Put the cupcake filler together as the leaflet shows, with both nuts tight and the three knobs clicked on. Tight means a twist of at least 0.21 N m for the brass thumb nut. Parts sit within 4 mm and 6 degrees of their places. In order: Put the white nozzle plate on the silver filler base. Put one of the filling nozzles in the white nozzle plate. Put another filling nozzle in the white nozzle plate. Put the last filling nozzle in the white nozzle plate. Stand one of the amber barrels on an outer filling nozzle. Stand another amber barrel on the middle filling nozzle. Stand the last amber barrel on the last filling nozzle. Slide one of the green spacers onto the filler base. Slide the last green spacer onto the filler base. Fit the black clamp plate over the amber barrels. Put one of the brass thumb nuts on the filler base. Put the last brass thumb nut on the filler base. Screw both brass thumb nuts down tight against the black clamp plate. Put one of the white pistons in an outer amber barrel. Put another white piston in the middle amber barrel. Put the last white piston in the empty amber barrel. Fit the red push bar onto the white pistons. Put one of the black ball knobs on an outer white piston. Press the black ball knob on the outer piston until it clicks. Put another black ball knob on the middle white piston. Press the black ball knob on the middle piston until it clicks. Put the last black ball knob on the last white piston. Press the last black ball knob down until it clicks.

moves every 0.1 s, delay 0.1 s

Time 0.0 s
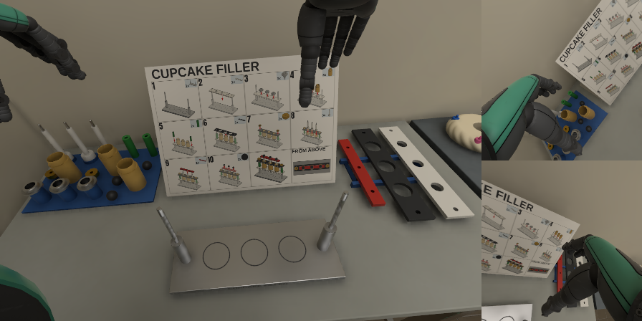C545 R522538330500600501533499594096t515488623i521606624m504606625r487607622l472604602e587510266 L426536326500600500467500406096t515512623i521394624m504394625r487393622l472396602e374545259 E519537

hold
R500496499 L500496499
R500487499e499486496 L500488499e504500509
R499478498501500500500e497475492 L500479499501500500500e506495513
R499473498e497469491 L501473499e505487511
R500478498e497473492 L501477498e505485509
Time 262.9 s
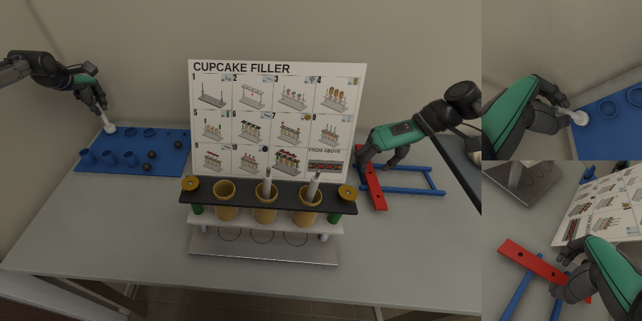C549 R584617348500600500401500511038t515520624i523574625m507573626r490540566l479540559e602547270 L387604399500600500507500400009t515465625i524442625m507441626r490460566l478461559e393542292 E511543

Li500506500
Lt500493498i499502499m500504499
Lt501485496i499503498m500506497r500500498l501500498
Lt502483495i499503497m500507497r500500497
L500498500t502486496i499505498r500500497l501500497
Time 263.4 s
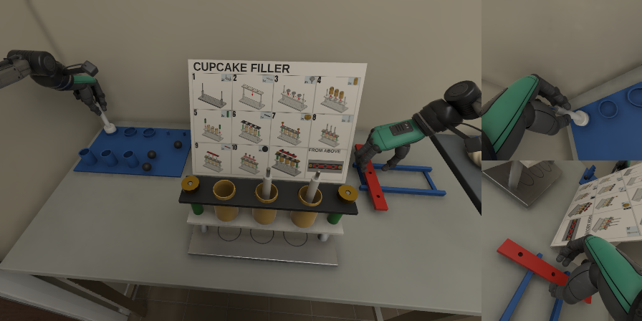C549 R584617348500600500401500510038t515520624i523574625m507573625r490540566l479540559e602547270 L387604399500600500507500400006t515463624i524445626m506441626r490460566l479461559e393542292 E511543

L500492500r500500497
L502485499500501500500t501487496i498506498m499508497r500500497l501500498
L508480492500503500500r500500497l500500498
L517477485500507500500t501486495i498507497m500509496r500500497l500500498
L527478476500511499500t501485495m500509496l500500498
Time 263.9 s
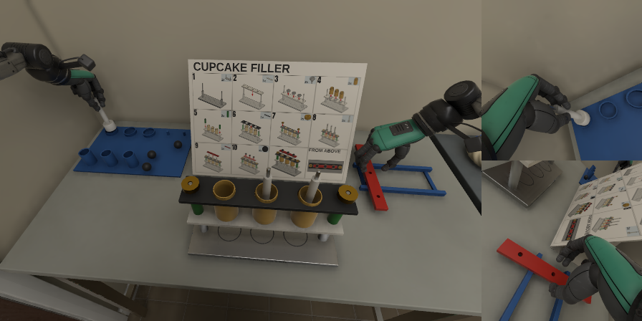C549 R584617348500600500401500511038t515520624i523574625m507573626r490540566l479540559e602547270 L388599398500600500505500400005t515462625i524444625m506441626r490460561l479461555e391540290 E511543

L535480469500514499500t501484494i499508497m500510495r500499497l500499498
L540481464500516499500t502483493l500499498
L542480463499516499500
L542480464499516499500t501483494r499499499l500499499
L542480464499517500500
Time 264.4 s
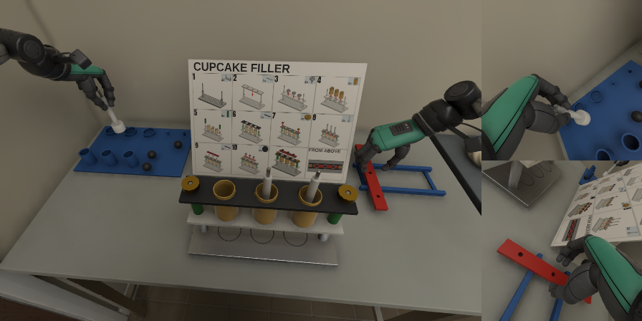C549 R584617348500600500401500511038t515520624i523574625m507573625r490540566l479540559e602547270 L406588382500600501481501402004t516462624i524445625m506441626r490459557l479460552e381536277 E511543

L542480464499517500500
L542480464499517499500r500499499l500499499
L542479464499517499500
L542479464499517499500
L542479464499517499500
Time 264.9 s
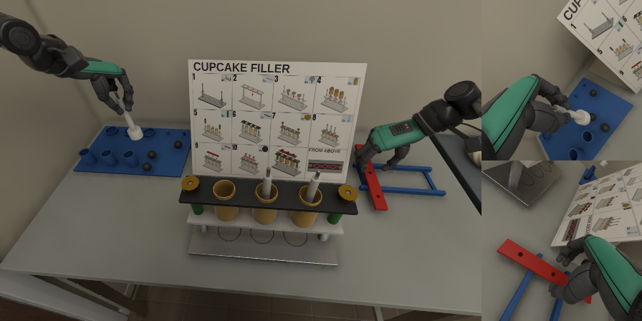C549 R584617348500600500401500510038t515520624i523574625m507573625r490540566l479540559e602547270 L428578364500600501452500412004t516462624i524445625m506441626r490458556l478458551e376534269 E511543

L542480464499517499500
L542480464499516499500
L542480464500516500500e500494504
L542480464500517500500
L542479464499517499500
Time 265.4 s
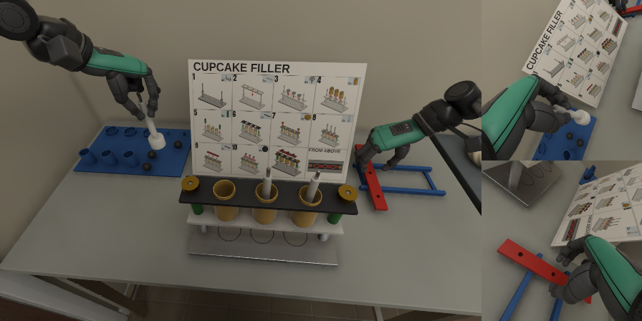C548 R584617348500600500401500511038t515520624i523574625m507573625r490540566l479540559e602547270 L450568345500600500429500430004t516462624i524445625m506441626r490458556l478458551e376532268 E511543

L542480464499517499500
L541480464499516500500
L541480464499516500500
L541480465499516499500e512492522
L536483469500516499500e514490521
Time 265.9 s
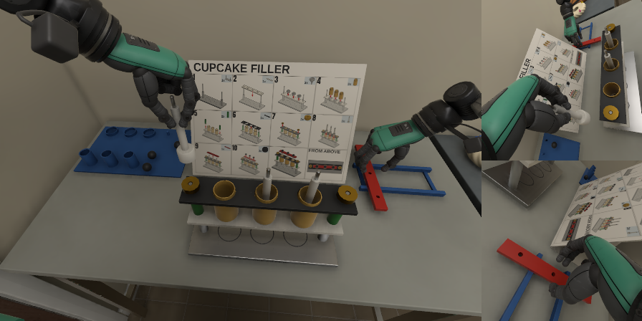C548 R584617348500600500401500510038t515520624i523574625m507573625r490540566l479540559e602547270 L472557326500600500411500454004t516462624i524445625m506441626r490458556l478458551e380530276 E511543

L531487473500515500500
L525499477499511500500
L520511482499507500500
L512517489m499511495r500499500
L505516496500501499500
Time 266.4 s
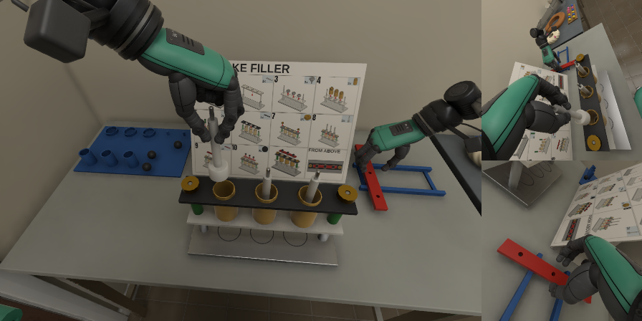C548 R584617348500600500401500511038t515520624i523574625m507573626r490540566l479540559e602547270 L487554312499600500403499475004t516462624i524445625m506441626r490458556l478458551e386527285 E511543

L500510499
hold
hold
hold
L499501497502500499500
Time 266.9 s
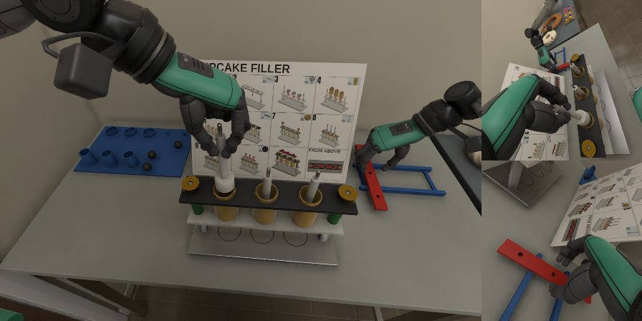C548 R584617348500600500401500511038t515520624i523574625m507573625r490540566l479540559e602547270 L489559311500600500403500476003t516461624i524446625m506441626r490457556l478458551e386529285 E511543

L498502495504500499500
L498504496
L499507498
L499512500
L500516500
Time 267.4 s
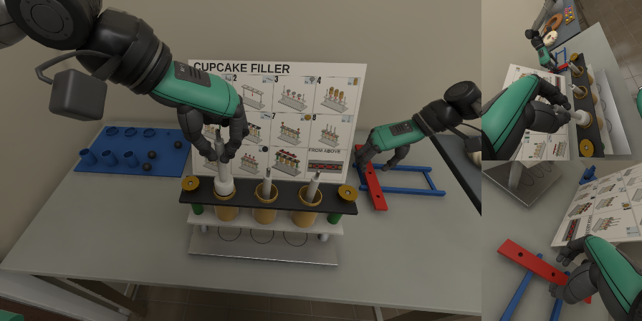C548 R584617348500600500401500511038t515520624i523574625m507573625r490540566l479540559e602547270 L488561310501600503403502476003t516461624i524446625m506441626r490457556l478458551e385529283 E511543

L500521499
L500528499
L500530499
L499529499
L499523499
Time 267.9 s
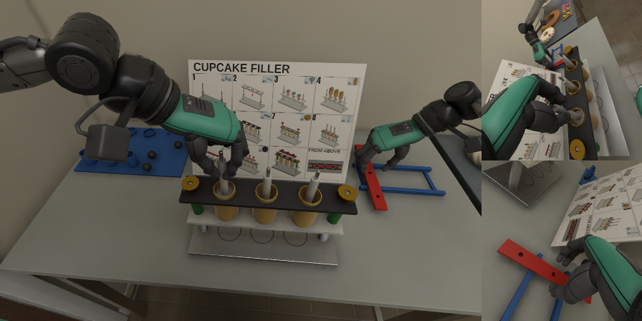C548 R584617348500600500401500511038t515520624i523574625m507573625r490540566l479540559e602547270 L488572311501600504403502476003t516461624i524446625m506441626r490457556l478458551e384533282 E511543

L500517499t500484494i498506498m500512494
L500510500
hold
hold
hold
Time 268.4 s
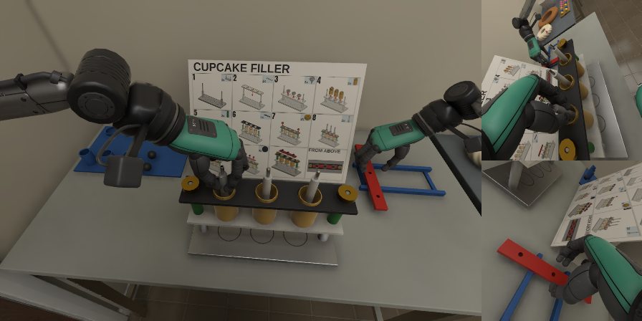C548 R584617348500600500401500510038t515520624i523574625m507573625r490540566l479540559e602547270 L488579310501600504403502476003t515461624i524446625m506441626r490457556l478458551e383535281 E511543

hold
L499501501
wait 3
L500501500t500492498i499503499m500506498
Lt500501500i500501500m500501500
Li500499500m500499500
Lt500501500i500498500m500498500
Lt500501500i500497500m500497500
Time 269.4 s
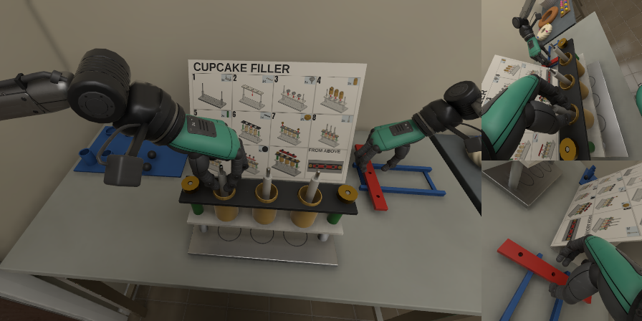C548 R584617348500600500401500511038t515520624i523574625m507573625r490540566l479540559e602547270 L488579311501600504403501476006t515464625i524445625m506440626r490457556l478458551e383535281 E511543

Lt500502500i500497500m500497500
Lt500510499i500490500m500492499r500501502l500501503
Li500490500r500502506
Lt500507500m500497500r500501505l501502506
Lt500502500m500501500r500501503l500501504
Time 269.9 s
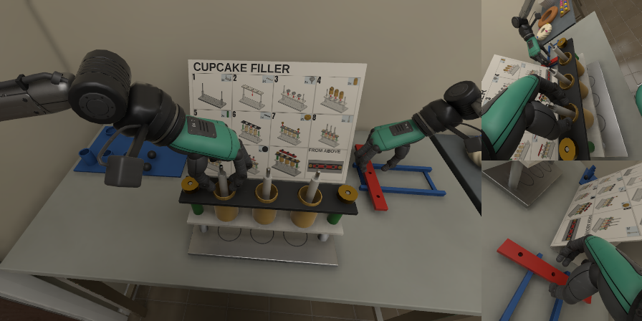C548 R584617348500600500401500510038t515520624i523574625m507573626r490540566l479540559e602547270 L488579311501600503403501476025t515472624i524434625m506431625r490459560l478459553e383535281 E511543

L500496500r500500502l500500503
L500490500r500500502l500500502
L500478500r500500502
L500465500r500500502e501487502
L496457503r500500502l501500501
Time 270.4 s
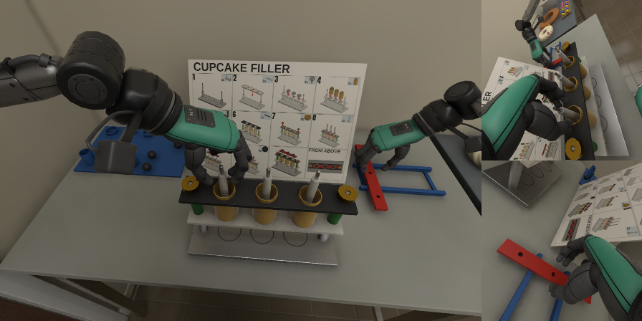C549 R584617348500600500401500511038t515520624i523574625m507573625r490540566l479540559e602547270 L488573311501600503403502476025t515473624i524433625m506433625r490459564l478460558e384534282 E511543

L490456509
L482473516500498500500r500501501
L473501523500494500500r500501501l500501501
L468524526499491500500
L466533527499491500500
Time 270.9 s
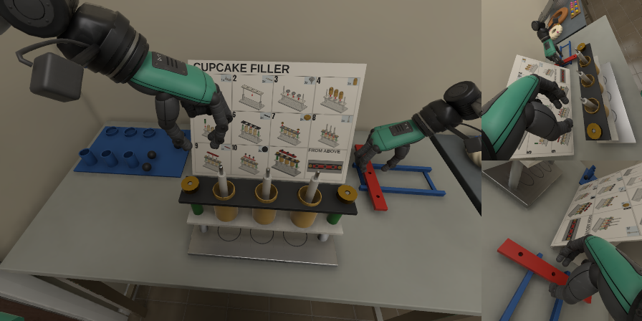C548 R584617348500600500401500511038t515520624i523574625m507573625r490540566l479540559e601547270 L479562318501600503404502471025t515473624i524433625m506433625r490460566l479461559e381530278 E511543

L467535527499492500500
L467536526500493500500
L467535527500493501500
L467535527500493501500
L467535527500493500500
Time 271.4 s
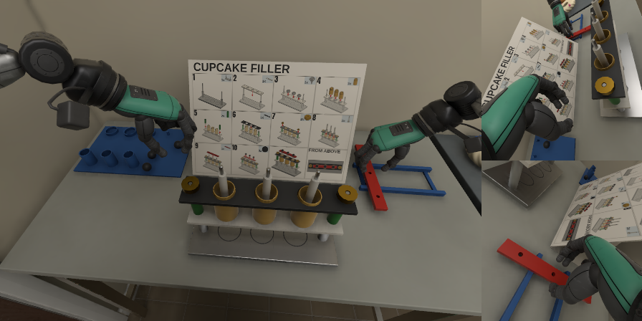C548 R584617348500600500401500511038t515520624i523574625m507573625r490540566l479540559e602547270 L461580332500600502409501458025t515473624i524433625m506433625r490460566l478461560e376534268 E511543

L467535526500493500500
L467535526500493500500
L467535526500493500500
L467535527500493501500
L467535527499493501500
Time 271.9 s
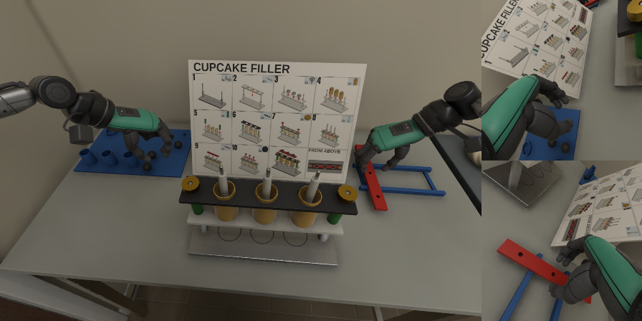C548 R584617348500600500401500511038t515520624i523574625m507573626r490540566l479540559e602547270 L443599347501600501415501447025t515473624i524433625m506433625r490460566l478461560e376536267 E511543

L468533526500493500500
L471531524500494500500e505505510
L477526518500495501500e506504512
L486519512
L493512505501498500500
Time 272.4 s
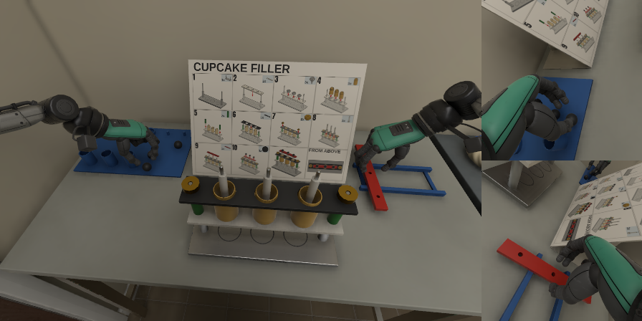C549 R584617348500600500401500510038t515520624i523574625m507573626r490540566l479540559e602547270 L429615358500600499421500438025t515473624i524433625m506433625r490460566l478461560e379540273 E511543

hold
hold
hold
hold
R500508500
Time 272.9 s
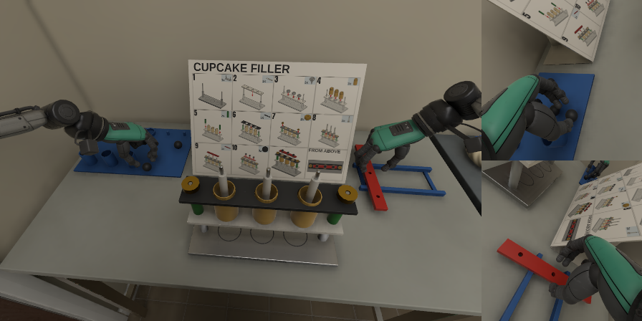C548 R584617348500600500401500511038t515520624i523574625m507573626r490540566l479540559e602547270 L428617359500600500422500437025t515473624i524433625m506433625r490460566l478461560e379540273 E511543

R499516499
R499517499
R500511500
R500506500
hold
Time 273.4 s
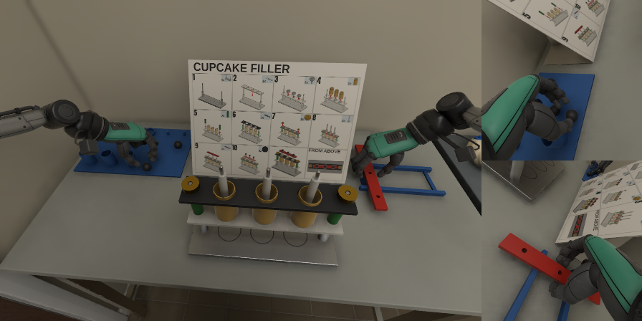C548 R584624348500600500401500510038t515520624i523574625m507573625r490540566l479540559e600550271 L428617359500600500422500437025t515473624i524433625m506433625r490460566l478461560e379540273 E511543

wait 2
Rt500505500i500496500m500494500
Rt500511500i500490500m500489499
Ri500490500m500494499
Rt500504500i500496500m500498500
Rt500503499i500500499m500498499
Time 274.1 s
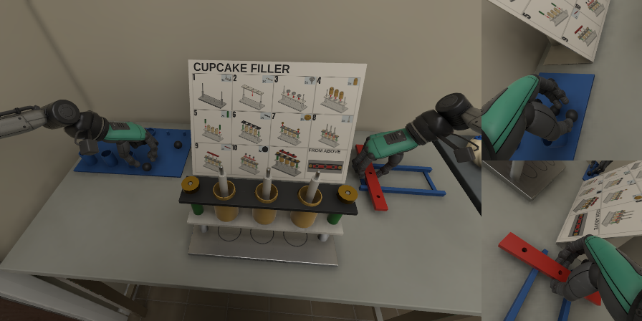C548 R584624348500600500401500510025t515526625i524566625m507566625r490540566l479540559e599550271 L428617359500600500422500437025t515473624i524433625m506433625r490460566l478461560e379540273 E511543

Rt501510497i499497499m499494498r500501498l500500499
Rt501518495i499492498m499490497r500500497l501500497
Rt501519494i499491498m499490496r500500497
R500496500i499490497m500490496r500500497
R500489500t501519494m500490496r500500497l500500498e504491499
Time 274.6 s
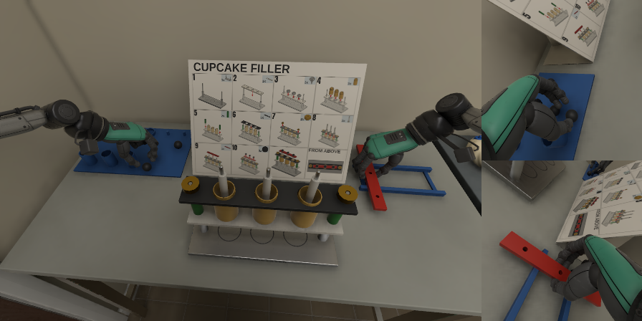C548 R584624348500600500401500511023t515528624i523566625m506566625r490540563l479540557e599550271 L428617359500600500422500437025t515473624i524433625m506433625r490460566l478461560e379540273 E511543

R500476500r500500497l500500498
R500462500i499491498r500500497l500500498
R500451500r500501497l500501498
R500445500
R499443499r500501498l500501498e509474494
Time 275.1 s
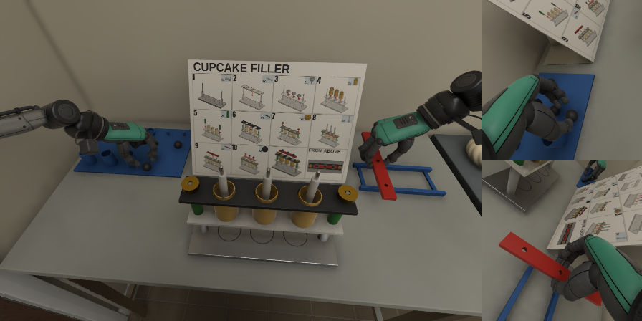C548 R584609348500600500401500511023t515528624i523566625m506566625r490540559l479540554e604543269 L428617359500600500422500437025t515473624i524433625m506433625r490460566l478461560e379540273 E511543

R499443499e506474496
R496444498e504476497
R490446495r499501499l500501499e505479494
R484454492500503500500e508482490
R482467490500508500500e511485486
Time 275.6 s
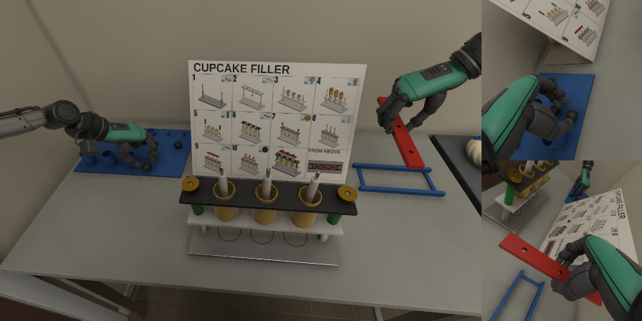C548 R582580347500600500401500511023t515528624i523566625m506566625r490541557l478541552e608530266 L428617359500600500422500437025t515473624i524433625m506433625r490460566l478461560e379540273 E511543

R480477489500513501500r500502499
R479484488499517501500
R477487487500519500500
R474490486500520500500
R471492484500520501500
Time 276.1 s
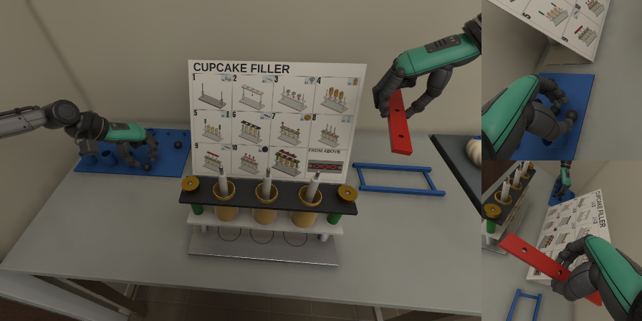C548 R571567341501600500406501534023t515528624i523566625m506566625r490543556l478542551e614525256 L428617359500600500422500437025t515473624i524433625m506433625r490460566l478461560e379540273 E511543

R468493483500519501500
R467493482500519500500
R467493482499519500500e502487490
R468493482500520501500
R467493482500520501500
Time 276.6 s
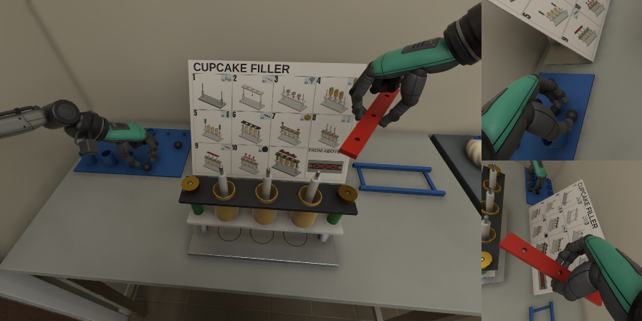C548 R555564333501600500424500565023t515528624i523566625m506566625r490543556l478542551e618520248 L428617359500600500422500437025t515473624i524433625m506433625r490460566l478461560e379540273 E511543

R467493482500520500500
R467493482499520500500
R467493483499520500500 L500500500
R467494483499519500500
R467494482500519500500e482477516
